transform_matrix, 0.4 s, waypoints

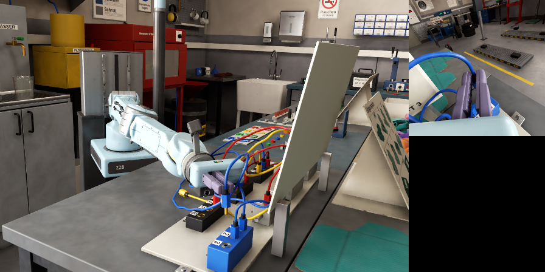R 982 -54 153, 100 -5 -1, -5 -100 -1, 7. Camera 1506 -349 393, -87 43 -24, 43 90 4
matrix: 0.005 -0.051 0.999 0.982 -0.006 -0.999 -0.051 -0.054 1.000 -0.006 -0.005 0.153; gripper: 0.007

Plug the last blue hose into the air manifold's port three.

matrix: 0.004 -0.052 0.999 0.982 -0.004 -0.999 -0.052 -0.054 1.000 -0.004 -0.004 0.118; gripper: 0.000
